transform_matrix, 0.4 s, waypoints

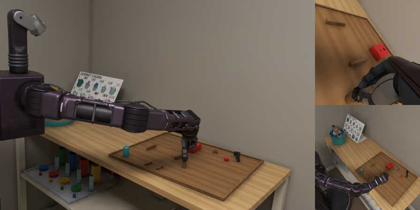R 612 -317 69, 0 0 -100, 78 63 0, 5, tips 13 29 104, 20 46 105, 6 49 106, -8 34 53, -17 33 48. Base. Camera -275 -1129 547, 64 73 -22, 76 -65 7
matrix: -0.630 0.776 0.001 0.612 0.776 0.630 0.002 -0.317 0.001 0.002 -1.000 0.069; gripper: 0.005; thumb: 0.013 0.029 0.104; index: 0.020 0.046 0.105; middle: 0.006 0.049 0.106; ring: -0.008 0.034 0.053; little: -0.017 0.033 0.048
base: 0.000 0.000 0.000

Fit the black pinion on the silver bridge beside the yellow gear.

matrix: -0.630 0.777 0.002 0.612 0.777 0.630 0.001 -0.317 0.000 0.002 -1.000 0.105; gripper: 0.000; thumb: 0.014 0.039 0.101; index: 0.019 0.041 0.104; middle: 0.005 0.042 0.103; ring: -0.008 0.034 0.051; little: -0.017 0.033 0.045
